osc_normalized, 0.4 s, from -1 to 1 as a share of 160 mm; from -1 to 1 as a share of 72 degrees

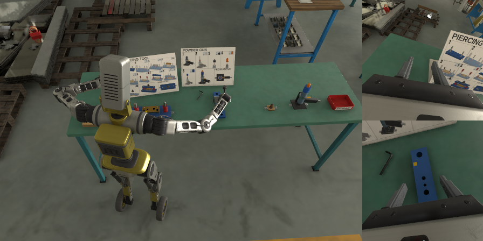R 586 -517 58, 59 18 -79, 30 -95 0, 84. L 483 278 247, 79 32 -53, 38 -92 0, 48. Base. Camera -762 -533 1518, 60 14 -79, 22 -98 -1

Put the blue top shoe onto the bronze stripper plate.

[0.010, -0.010, -0.117, 0.000, 0.000, -0.006, -0.33, 0.000, 0.000, 0.000, 0.000, 0.000, 0.000, 0.13, 0.000, 0.000, 0.000]
